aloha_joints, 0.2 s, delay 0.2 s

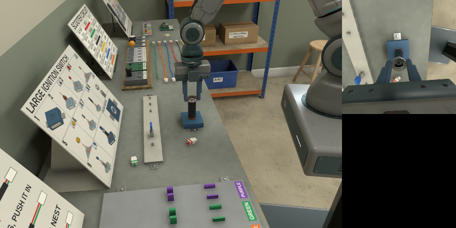R joints 25 30 21 122 -19 32 -95, 476 -60 104, -1 0 -100, -97 -25 1, 33. Torso joints 563. Base. Camera 404 759 567, 15 -83 -54, -99 -15 -4
[0.444, 0.519, 0.361, 2.122, -0.340, 0.561, -1.655, 0.30, 0.563, 0.000, 0.000, 0.000]

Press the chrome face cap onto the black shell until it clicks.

[0.438, 0.538, 0.350, 2.122, -0.352, 0.543, -1.649, 0.21, 0.563, 0.000, 0.000, 0.000]
